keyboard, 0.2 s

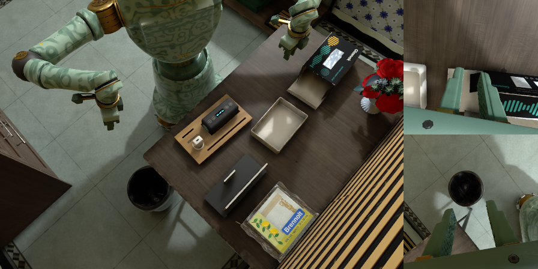R -373 902 415, -30 95 -11, -34 0 94, 40. L 268 954 694, 0 100 0, 73 1 68, 20. Base. Camera 1857, -6 93 37, 100 6 0

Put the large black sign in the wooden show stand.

B 2 -3 0.6
